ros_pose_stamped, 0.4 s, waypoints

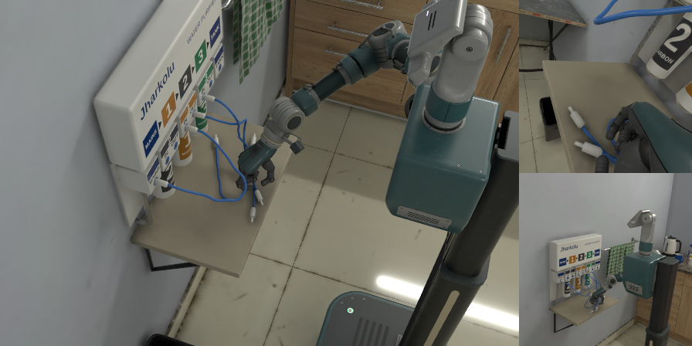R 444 -88 29, -15 16 -98, 73 68 0, 11, tips 17 28 106, 17 66 107, 6 43 74, -10 40 66, -21 39 60. Camera 102 870 1436, 20 -57 -80, -94 -34 1
pose: {position: {x: 0.4443, y: -0.0879, z: 0.0291}, orientation: {x: -0.397, y: -0.911, z: -0.043, w: 0.099}}
gripper: {position: 0.0114}
thumb: {thumb_x: 0.0175, thumb_y: 0.0283, thumb_z: 0.1064}
index: {index_x: 0.0173, index_y: 0.0663, index_z: 0.1074}
middle: {middle_x: 0.0060, middle_y: 0.0431, middle_z: 0.0740}
ring: {ring_x: -0.0096, ring_y: 0.0402, ring_z: 0.0658}
little: {little_x: -0.0211, little_y: 0.0387, little_z: 0.0600}

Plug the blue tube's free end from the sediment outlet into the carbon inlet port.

pose: {position: {x: 0.4500, y: -0.0937, z: 0.0059}, orientation: {x: -0.404, y: -0.911, z: -0.036, w: 0.075}}
gripper: {position: 0.0009}
thumb: {thumb_x: 0.0175, thumb_y: 0.0330, thumb_z: 0.1063}
index: {index_x: 0.0174, index_y: 0.0618, index_z: 0.1074}
middle: {middle_x: 0.0060, middle_y: 0.0441, middle_z: 0.0740}
ring: {ring_x: -0.0106, ring_y: 0.0402, ring_z: 0.0658}
little: {little_x: -0.0211, little_y: 0.0397, little_z: 0.0599}
